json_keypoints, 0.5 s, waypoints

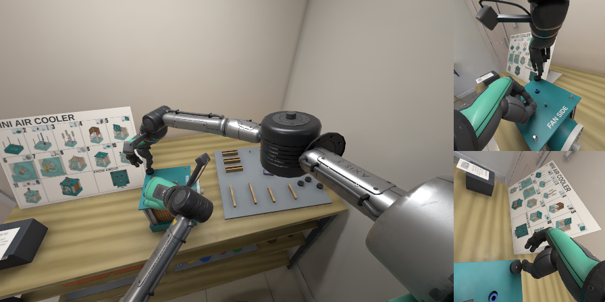R 563 154 169, -1 1 -100, 55 83 1, 25, tips 15 31 123, 24 70 125, 6 71 125, -10 40 66, -21 39 60. L 445 77 159, 51 -2 -86, -44 -87 -24, 0, tips 22 -43 120, 17 -53 122, 7 -44 65, -10 -42 58, -22 -41 53. Base. Head -14 41. Camera 88 -20 616, 72 -18 -67, -23 -97 0
{"right": {"points": [564.0, 153.2, 289.2, 551.0, 135.7, 169.1, 575.7, 173.1, 169.3], "thumb": [14.6, 30.6, 122.9], "index": [23.6, 70.1, 124.9], "middle": [5.9, 70.6, 125.2], "ring": [-9.6, 40.0, 65.9], "little": [-21.2, 38.9, 59.5]}, "left": {"points": [384.4, 79.6, 262.6, 441.1, 68.5, 156.9, 449.9, 85.8, 161.7], "thumb": [21.7, -43.5, 120.0], "index": [17.4, -52.9, 121.7], "middle": [6.6, -44.3, 65.0], "ring": [-10.3, -42.1, 57.8], "little": [-21.6, -40.9, 52.7]}, "base": [0.0, 0.0, 0.000], "head": [-0.237, 0.719]}

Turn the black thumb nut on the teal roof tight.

{"right": {"points": [541.1, 139.4, 286.5, 525.5, 118.3, 166.4, 554.8, 162.9, 166.6], "thumb": [14.4, 22.7, 124.4], "middle": [5.8, 70.9, 125.2], "ring": [-9.6, 40.0, 66.0], "little": [-21.0, 38.9, 59.5]}, "left": {"points": [389.2, 81.2, 245.9, 442.6, 70.8, 138.5, 451.5, 88.0, 143.1], "thumb": [16.5, -44.2, 120.3], "index": [17.2, -47.7, 121.1], "middle": [6.7, -43.9, 64.5], "little": [-21.6, -41.4, 52.3]}, "base": [-0.1, -0.2, 0.000], "head": [-0.235, 0.719]}
